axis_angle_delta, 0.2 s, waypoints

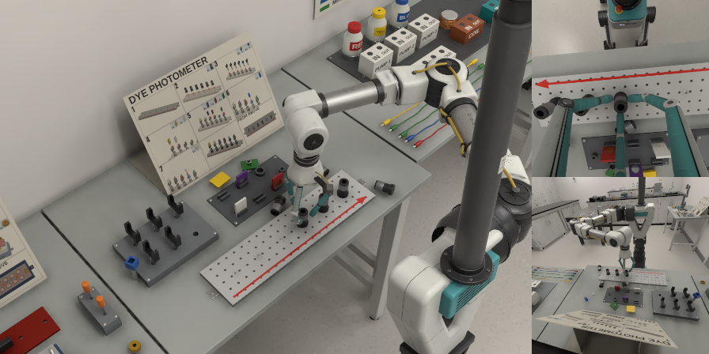R 483 -69 55, 0 0 -100, 56 83 0, 33, tips 0 -23 199, 19 11 199, -20 12 199. Base. Camera -278 704 1406, 51 -43 -75, -65 -76 0

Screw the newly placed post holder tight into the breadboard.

position: -0.1 0.0 0.0; rotation: 0.06 0.06 -1.00 1.0; gripper: 2.5; thumb: 0.0 0.4 0.0; index: -0.3 -0.2 0.0; middle: 0.4 -0.2 0.0
